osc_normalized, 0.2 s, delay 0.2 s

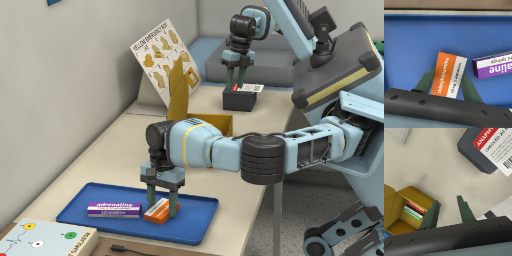R 422 -229 995, 14 9 -99, -69 -71 -16, 40. L 552 380 870, 6 14 -99, 94 -35 0, 55. Base. Camera 224 1590 1690, 17 -89 -42, -98 -17 -4

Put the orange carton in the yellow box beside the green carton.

[0.000, 0.000, 0.000, 0.000, 0.000, 0.000, 0.28, -0.001, -0.011, 0.176, 0.001, 0.003, -0.011, 0.06, 0.000, 0.000, 0.000]
